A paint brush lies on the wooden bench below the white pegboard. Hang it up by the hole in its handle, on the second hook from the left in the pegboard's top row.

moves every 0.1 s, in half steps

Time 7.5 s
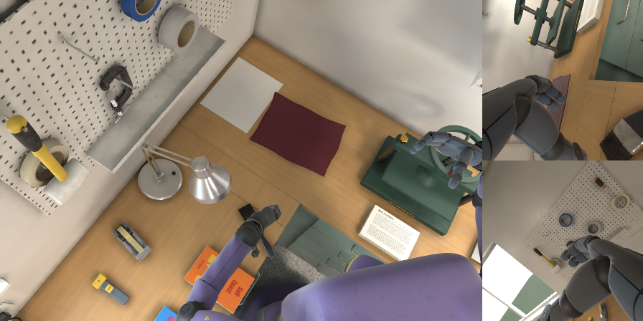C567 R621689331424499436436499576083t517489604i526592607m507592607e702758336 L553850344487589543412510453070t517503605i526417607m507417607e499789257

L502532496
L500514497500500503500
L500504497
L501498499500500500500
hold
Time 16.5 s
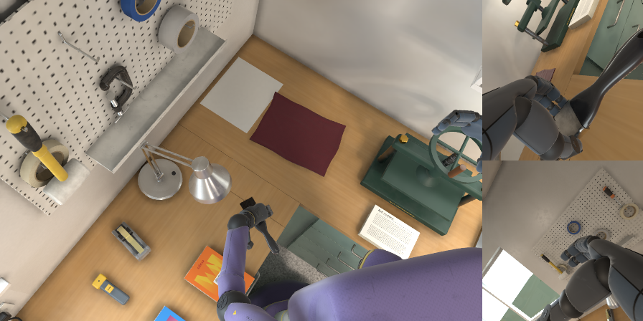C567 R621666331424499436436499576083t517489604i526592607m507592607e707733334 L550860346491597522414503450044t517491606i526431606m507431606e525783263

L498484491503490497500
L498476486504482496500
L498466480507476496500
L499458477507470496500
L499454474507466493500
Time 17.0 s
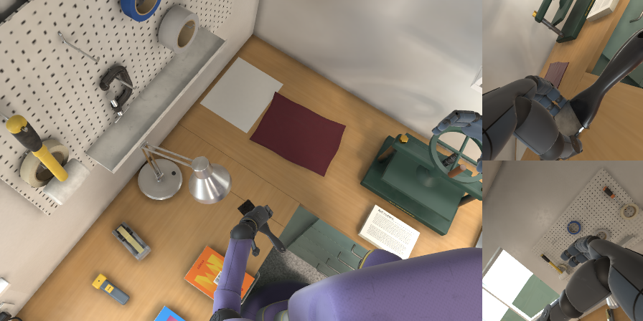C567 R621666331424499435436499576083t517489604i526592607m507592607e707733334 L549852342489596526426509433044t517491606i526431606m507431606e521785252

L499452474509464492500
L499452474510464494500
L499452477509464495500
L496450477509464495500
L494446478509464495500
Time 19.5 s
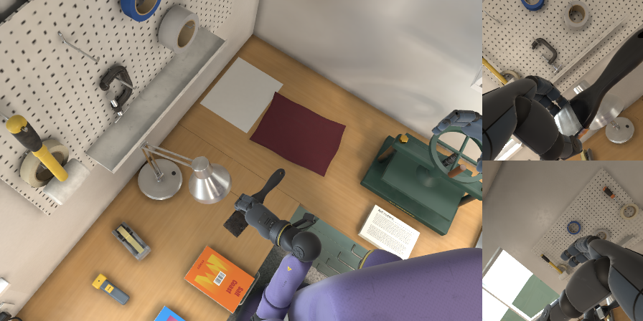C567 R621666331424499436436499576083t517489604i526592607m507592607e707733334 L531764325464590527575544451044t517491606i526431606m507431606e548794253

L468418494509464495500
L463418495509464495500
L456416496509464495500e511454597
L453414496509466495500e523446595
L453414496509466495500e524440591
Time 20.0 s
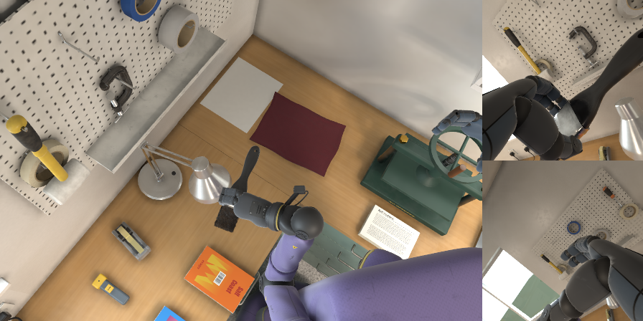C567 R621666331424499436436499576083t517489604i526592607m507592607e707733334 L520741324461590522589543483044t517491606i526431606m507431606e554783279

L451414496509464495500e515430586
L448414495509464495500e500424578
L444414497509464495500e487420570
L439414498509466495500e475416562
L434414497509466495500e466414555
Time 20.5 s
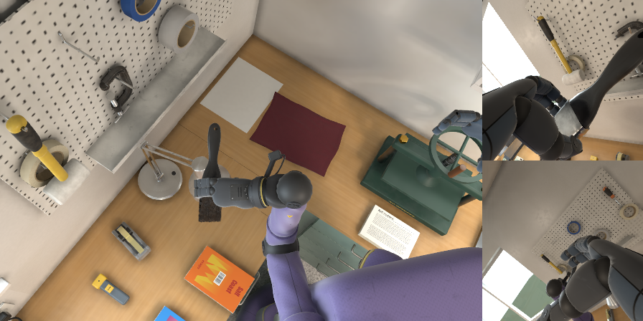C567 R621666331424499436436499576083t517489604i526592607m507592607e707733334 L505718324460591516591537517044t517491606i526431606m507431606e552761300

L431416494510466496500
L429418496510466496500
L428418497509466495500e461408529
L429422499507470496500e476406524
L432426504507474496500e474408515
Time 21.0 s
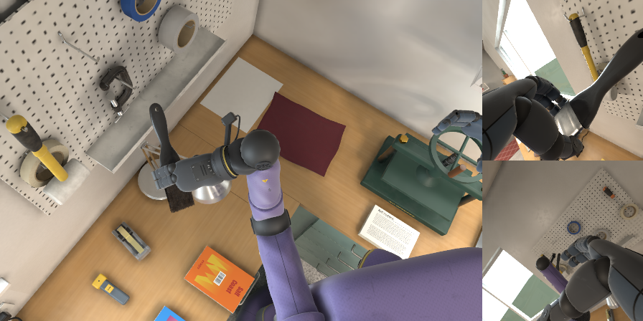C567 R621666331424499436436499576083t517489604i526592607m507592607e707733334 L485697324461592510583530547044t517491606i526431606m507431606e542736310

L439434509507480499500
L447444510506486500500
L458458510503492500500
L471468510503496500500
L483480505503498500500
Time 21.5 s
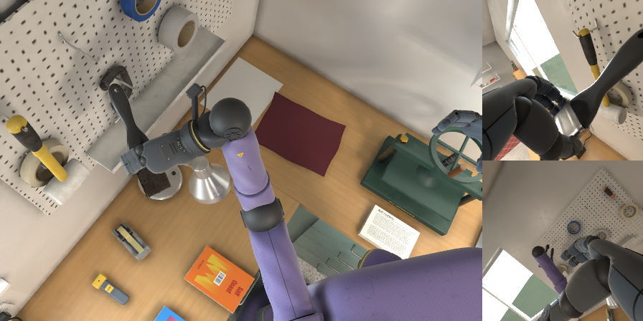C567 R621666331424499436436499576083t517489604i526592607m507592607e707733334 L473685327461592509578527557044t517491606i526431606m507431606e535718310

L494490500
hold
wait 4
L502498496
hold
hold
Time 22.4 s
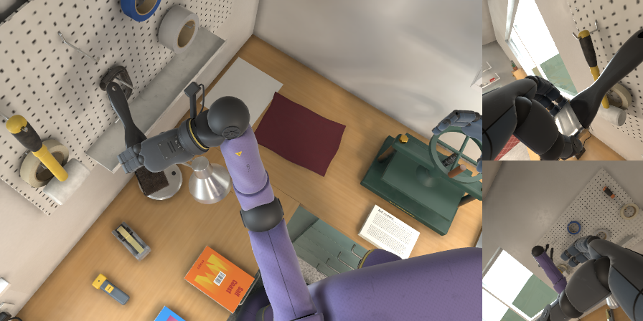C567 R621666331424499436436499576083t517489604i526592607m507592607e707733334 L473684327461592509578527557044t517491606i526431606m507431606e534717310

L497486505
L494474514501498501500
L490468519503498500500
L490466522503498500500
L489466523504500502500
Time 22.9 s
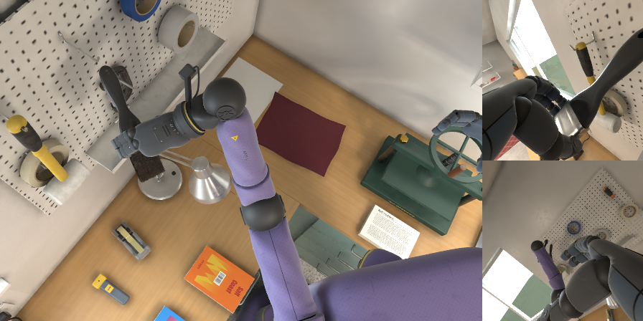C567 R621666331424499436436499576083t517489604i526592607m507592607e707733334 L470678333461591510577527558044t517491606i526431606m507431606e533708309

L489472523
L490480519
L494486514
hold
hold
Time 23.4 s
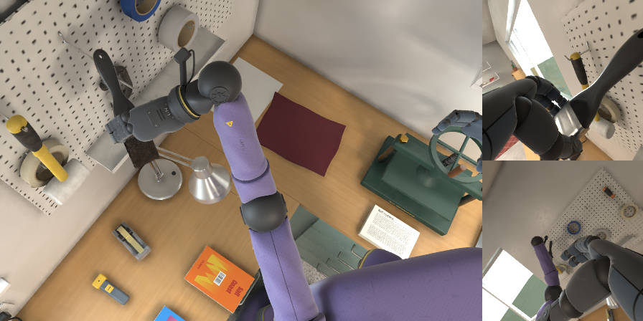C567 R621666331424499436436499576083t517489604i526592607m507592607e707733334 L468674337460591511577526558044t517491606i526431606m507431606e533699307

hold
L499498496
L496500498
L494504500
L496506498
L496508498
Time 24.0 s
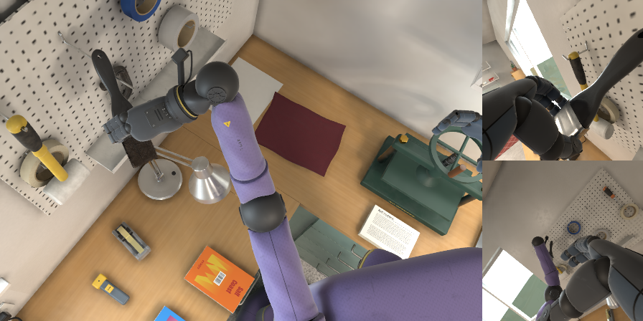C567 R621666331424499436436499576083t517489604i526592607m507592607e707733334 L467675338460591511577527558044t517491606i526431606m507431606e532700307

L496508498
L496506498
L497506497
L499508499501500501500
L497508500503500503500
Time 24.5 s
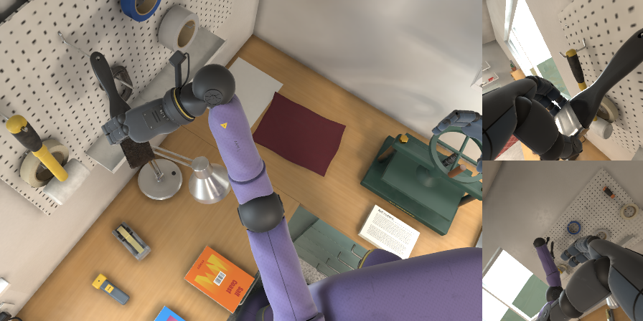C567 R621666331424499436436499576083t517489604i526592607m507592607e707733334 L465678338460591511577527558044t517491606i526431606m507431606e532702307

L497506500504500504500
L499506499504500504500
L499508499504500504500
L497508497502498506500
L496508498504498507500
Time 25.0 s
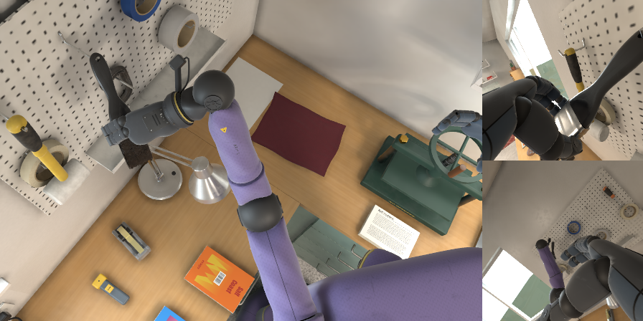C567 R621666331424499436436499576083t517489604i526592607m507592607e707733334 L464681339456589514575528559044t517491606i526431606m507431606e532707308

L497506500505500506500
L499504499504500504500
hold
hold
hold
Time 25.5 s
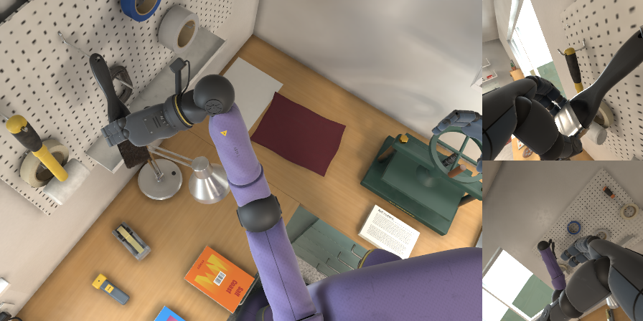C567 R621666331424499436436499576083t517489604i526592607m507592607e707733334 L463682340453587516574530560044t517491606i526431606m507431606e532710309

L497506500504500507500
L491514505509500513500
L488520508513500518500
L488522508516498521500
L488524508517498519500
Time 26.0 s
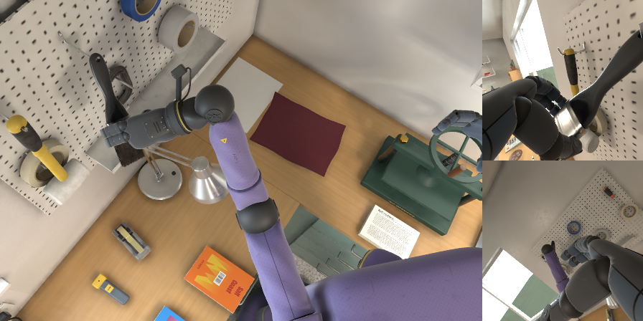C567 R621666331424499436436499576083t517489604i526592607m507592607e707733334 L461686342442578523570533563044t516491606i526431606m507431606e532720309

L488524511517498519500
L488522513519496518500
L489522515522494515500
L491518514520494514500e482528489
L492514512516496512500
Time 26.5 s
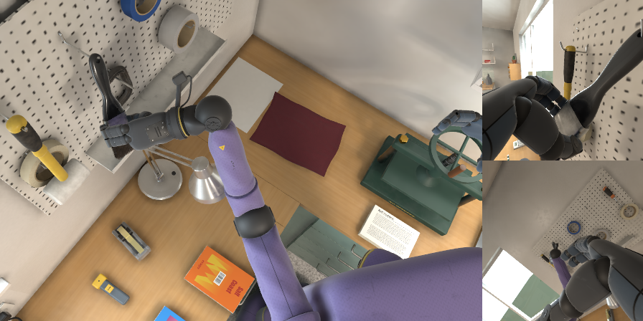C567 R621666331424499435436499576083t517489604i526592607m507592607e707733334 L457692347429562533562532572044t517491606i526431606m507431606e531731307

L494508505
L499502499504498502500
hold
L502498496500500500500
hold
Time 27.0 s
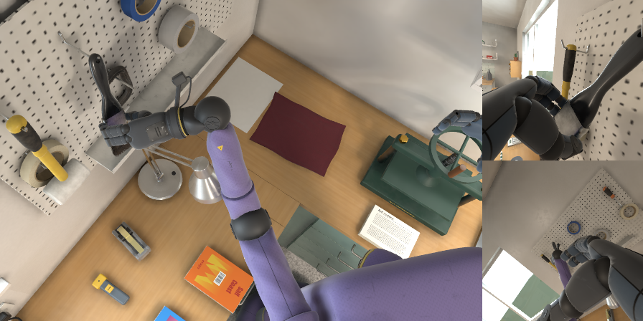C567 R621666331424499436436499576083t517489604i526592607m507592607e707733334 L456693349427559535560531574044t517491606i526431606m507431606e530732307

L497502503505498503500
L494506511512498505500e488502495
L489508518516496509500e481504490
L486510520521496511500e479502492
L484512525522496510500e482498492
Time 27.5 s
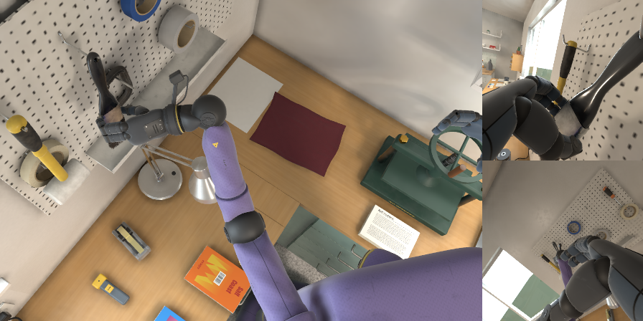C567 R621666331424499436436499576083t517489604i526592607m507592607e707733334 L453696354422548540556525579044t517491606i526431606m507431606e527734305

L481512527522496510500e485490495
L478508530525498510500e493482501
L477508534525498510500
L478508533522498507500
L481504527518498505500
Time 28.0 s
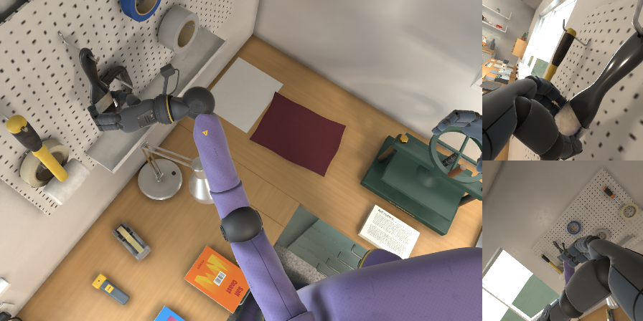C567 R621666331424499436436499576083t517489604i526592607m507592607e707733334 L446699363417532546552512585044t517491606i526431606m507431606e524728305

L491500514511500503500
L497498500
hold
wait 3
L502498496t501481497i500513497m500507499
Lt499500500i500501500m500501500
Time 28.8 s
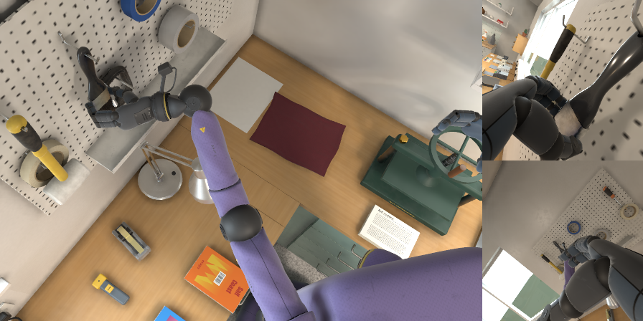C567 R621666331424499436436499576083t517489604i526592607m507592607e707733334 L445699365417530547552510585045t516492605i526431606m507431606e524726305

L502498496t500502500i500498500m500498500
Lt500503500i500496500m500496500
L503498495t501509499i500489500m500489500
Lt501514499i500485500m500484500
Lt501509500i500490500m500490500
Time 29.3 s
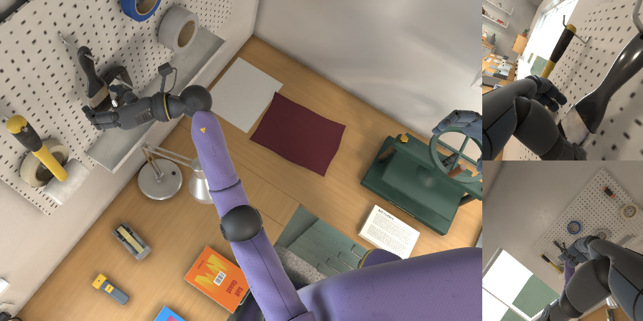C567 R621666331424499436436499576083t517489604i526592607m507592607e707733334 L445699365417530547552510585070t517504605i526418607m507418607e524726305

L504498496t500503501i500496500
L515500487t500498501
L530500476
L546504464
L561504457e505562488
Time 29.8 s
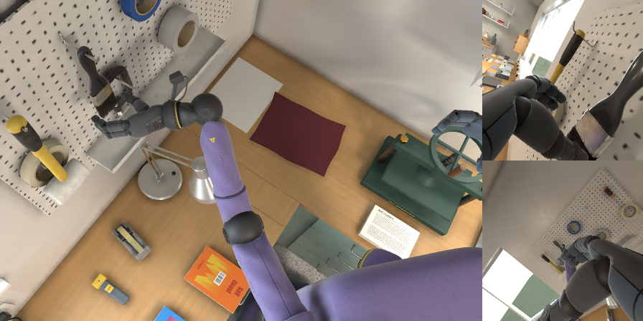C567 R621666331424499435436499576083t517489604i526592607m507592607e707733334 L453700360417530548552510585071t517503606i526416607m507416607e526735305

L568506453e504562483
L570508449
L571508450
L566504454
L552504465
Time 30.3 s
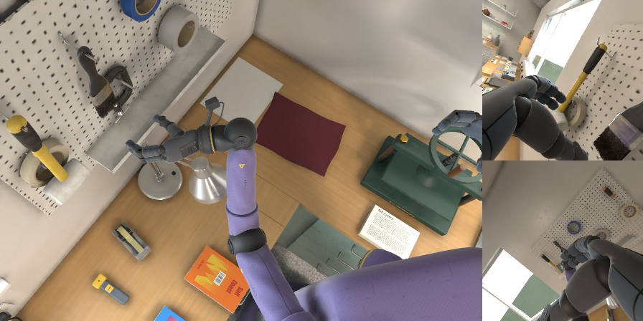C567 R621666331424499435435499576083t517489604i526592607m507592607e707733334 L471703348417530548552510585071t517503606i526416607m507416607e530751301

L536502474
L518500484
hold
hold
hold
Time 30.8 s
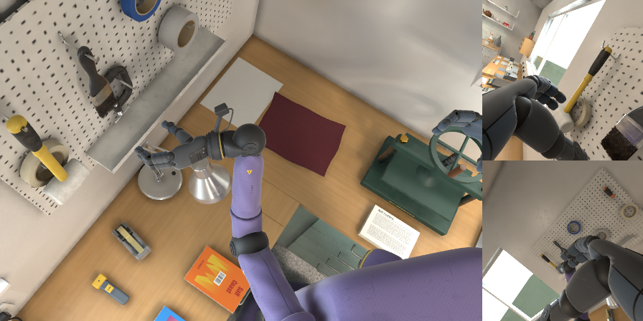C567 R621666331424499436436499576083t517489604i526592607m507592607e707733334 L475703346417530547552510585071t517503606i526416607m507416607e532754300

hold
hold
hold
hold
hold
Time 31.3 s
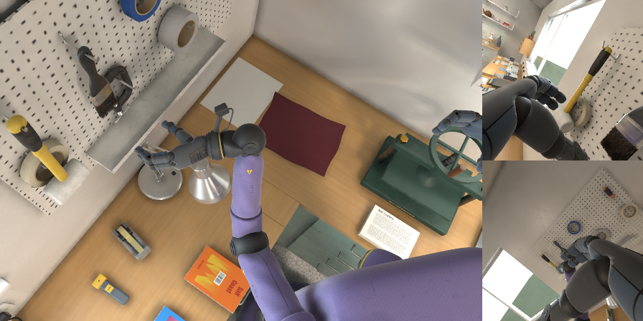C567 R621666331424499436436499576083t517489604i526592607m507592607e707733334 L475703346417530547552510585071t517503606i526416607m507416607e532754300

hold
hold
hold
hold
hold
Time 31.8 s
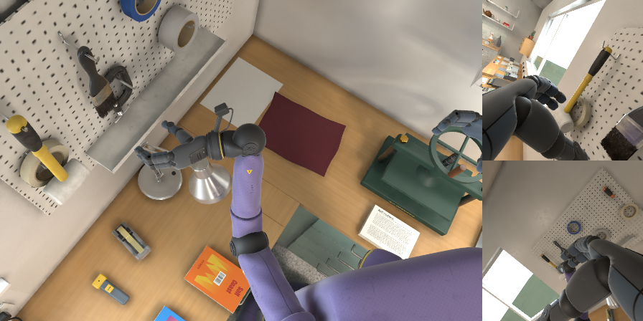C567 R621666331424499436436499576083t517489604i526592607m507592607e707733334 L475703346417530547552510585071t517503606i526416607m507416607e532754300

done
